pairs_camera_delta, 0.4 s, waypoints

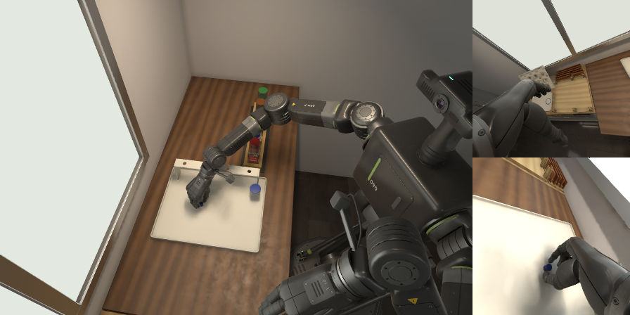R -143 185 1289, 0 61 79, -70 57 -44, 11, tips 15 29 125, 15 67 125, 6 44 74, -10 40 66, -21 39 60. L 104 255 555, 1 62 79, 96 -23 17, 96, tips 15 12 123, 21 -106 124, 4 -106 125, -13 -107 122, -28 -104 102. Base. Camera 1154, 0 -61 -79

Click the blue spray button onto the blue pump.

R: position x=+0 y=+1 z=+1 rotation rx=+0.0 ry=-0.1 rz=-0.3 grip=-10 thumb thumb_x=+0 thumb_y=+8 thumb_z=+0 index index_x=+0 index_y=-6 index_z=+0 middle middle_x=+0 middle_y=+0 middle_z=+0 ring ring_x=+0 ring_y=+0 ring_z=+0 little little_x=+0 little_y=+0 little_z=+0 | L: position x=+0 y=+0 z=+0 rotation rx=-0.1 ry=-0.1 rz=+0.1 | base forward=+0 left=+0 turn_left=+0.0
